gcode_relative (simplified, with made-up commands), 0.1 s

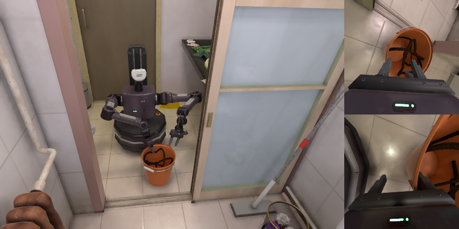R 381 86 203, 5 21 -98, 92 37 13, 87. L 502 258 354, 30 -35 -89, 29 -85 43, 53. Camera 1818 22 1556, -82 13 -56, 13 99 4

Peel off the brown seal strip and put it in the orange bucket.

T1 G91 G1 X0.0 Y0.0 Z0.0 A0.0 B0.0 C0.0 S86.6
T2 G91 G1 X-8.1 Y0.3 Z-7.7 A3.1 B-0.5 C1.3 S51.2
